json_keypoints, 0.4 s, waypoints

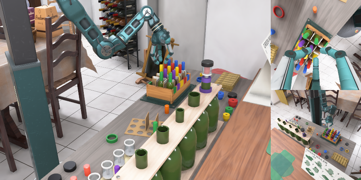R 515 -100 213, 1 -2 -100, -56 83 -2, 28, tips 0 -23 153, 19 11 152, -19 11 152. Base. Camera -242 -1294 751, 41 80 -44, 88 -47 -4
{"arm": {"points": [513.3, -97.3, 333.0, 528.6, -119.5, 213.6, 501.3, -79.5, 212.5], "thumb": [0.0, -22.9, 152.8], "index": [19.3, 11.2, 152.3], "middle": [-19.4, 11.2, 152.1]}, "base": [0.0, 0.0, 0.000]}

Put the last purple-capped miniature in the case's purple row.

{"arm": {"points": [408.4, -205.6, 330.8, 418.9, -232.9, 211.9, 401.9, -187.6, 209.9], "thumb": [0.0, -22.3, 152.7], "index": [18.7, 10.8, 152.2], "middle": [-19.9, 11.3, 152.0]}}
